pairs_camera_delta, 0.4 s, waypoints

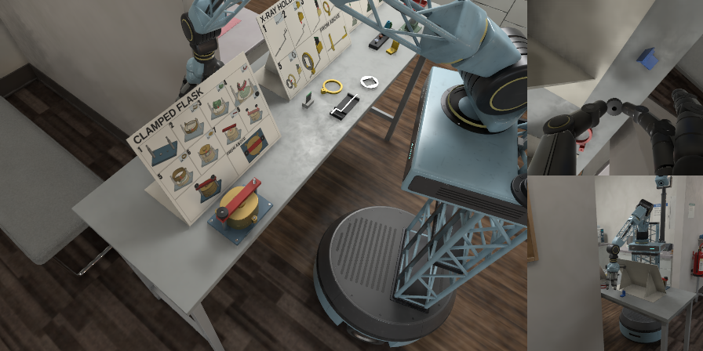R -175 -241 1191, -4 56 83, -99 -11 2, 23, tips 0 -25 176, 30 102 174, 0 21 178, -30 94 176. Base. Camera 924, 0 -56 -83

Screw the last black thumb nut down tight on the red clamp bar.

position x=-1 y=-30 z=-44 rotation rx=+0.0 ry=-0.1 rz=-0.5 grip=-15 thumb thumb_x=+0 thumb_y=+10 thumb_z=-3 index index_x=+0 index_y=-2 index_z=+1 middle middle_x=+0 middle_y=-15 middle_z=-5 ring ring_x=+0 ring_y=+0 ring_z=+0 | base forward=+0 left=+0 turn_left=+0.0
